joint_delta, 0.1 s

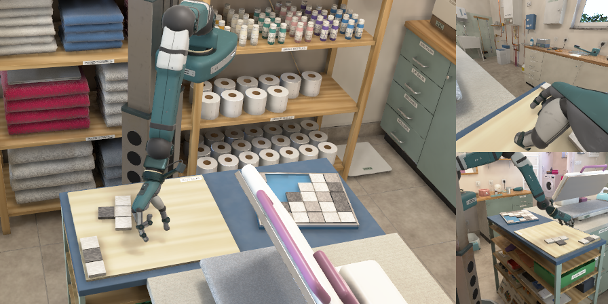R joints 74 64 91 -24 50, 284 -640 918, 54 -21 -81, -37 -93 -1, 37, tips 15 11 124, 16 82 126, 6 44 75. Torso joints 784. Base. Camera 908 -1768 2099, -30 77 -57, 90 42 10

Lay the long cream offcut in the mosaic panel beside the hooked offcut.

R546541422523515501t500500500i500500500m500500500 B500500500
